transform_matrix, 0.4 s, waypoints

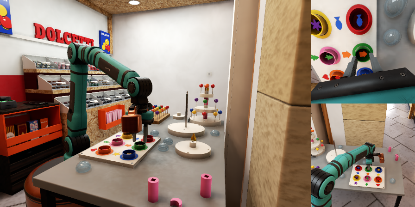R 689 -24 832, 0 0 -100, 88 47 0, 36. Camera 1222 -545 1101, -64 75 -15, 76 65 1
matrix: -0.471 0.882 0.003 0.689 0.882 0.471 -0.001 -0.024 -0.002 0.002 -1.000 0.832; gripper: 0.036

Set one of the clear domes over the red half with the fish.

matrix: -0.471 0.882 0.000 0.692 0.882 0.471 0.001 -0.016 0.000 0.000 -1.000 0.841
